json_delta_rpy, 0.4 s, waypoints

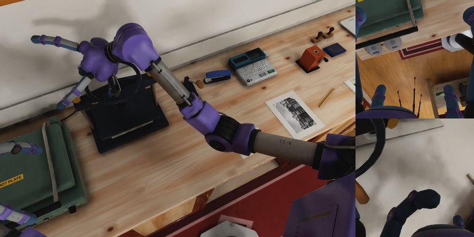R 898 -173 393, 79 30 -54, 50 20 84, 195, tips 0 -142 158, 140 0 161, 0 140 161, 26 0 113. L 766 204 447, 2 -8 -100, -12 -99 8, 195, tips 0 110 179, 110 0 179, 0 -110 179, -110 0 179. Camera 348 126 979, 24 -45 -86, -88 -48 0

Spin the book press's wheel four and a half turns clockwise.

{"right": {"position": {"x": 73.2, "y": -37.1, "z": 4.1}, "rotation": {"roll": 0.6, "pitch": -0.6, "yaw": -0.7}, "thumb": {"thumb_x": 0.0, "thumb_y": 5.8, "thumb_z": 2.1}, "index": {"index_x": 0.2, "index_y": 0.0, "index_z": -0.2}, "middle": {"middle_x": -0.3, "middle_y": 0.5, "middle_z": 0.4}, "ring": {"ring_x": -0.3, "ring_y": 0.0, "ring_z": 1.0}}, "left": {"position": {"x": 0.5, "y": -0.1, "z": -0.1}, "rotation": {"roll": -0.2, "pitch": 0.1, "yaw": -0.4}}}
